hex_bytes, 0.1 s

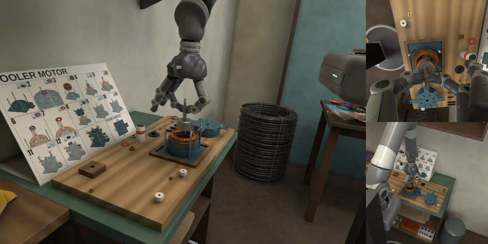R 17 215 703, -2 100 0, -84 -2 54, 5, tips 0 -17 157, 30 95 176, 0 12 160, -30 108 170. Camera 379, 2 34 94, 100 -6 0

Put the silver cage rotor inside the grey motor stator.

8037F987E7E7813800FFF800800800800800800800800800800800800
